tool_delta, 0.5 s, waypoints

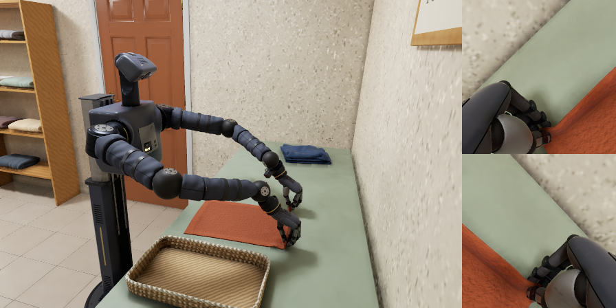R 217 655 964, 3 100 -1, 100 -3 -9, 0, tips 15 37 125, 21 52 126, 4 51 126, -13 47 122, -28 48 109. L 275 654 1212, 3 100 -1, -92 3 39, 0, tips 15 -39 125, 22 -53 126, 4 -51 126, -13 -47 122, -28 -49 110. Base. Camera 691, 1 33 95, 100 -2 0

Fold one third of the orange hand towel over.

R506466463488498500500t504534484i498480491m500490494r500500500l500500500 L504533463512498500500t504465483i497519491m501511494r500499500l500500500 B500500500
